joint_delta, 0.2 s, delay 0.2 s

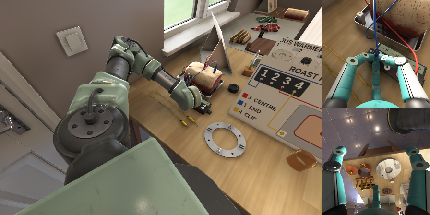R joints 112 81 -85 118 -132 146 97, 334 -431 1123, 0 0 -100, 42 91 0, 142, tips 0 -82 147, 71 41 147, -71 41 147. L joints 83 65 -113 125 59 -110 -83, 474 447 911, 52 55 -65, 85 -35 39, 7, tips 0 11 146, 10 -6 145, -10 -6 144. Torso joints 391. Base. Head 57 48. Camera 66 64 1424, 37 56 -74, 83 -55 0

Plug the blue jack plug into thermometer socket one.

R500500500500500501500500 L511507505498519519474493t500497499i498503499m501500500 B500500500
